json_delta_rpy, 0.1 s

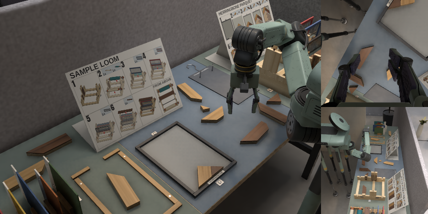R 418 83 1009, -7 -6 -100, 82 57 -9, 62. Base. Camera -23 865 1677, 58 -54 -62, -68 -73 0

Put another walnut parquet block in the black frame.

{"arm": {"position": {"x": 0.9, "y": -24.4, "z": -0.2}, "rotation": {"roll": 0.1, "pitch": -0.2, "yaw": -1.4}}}
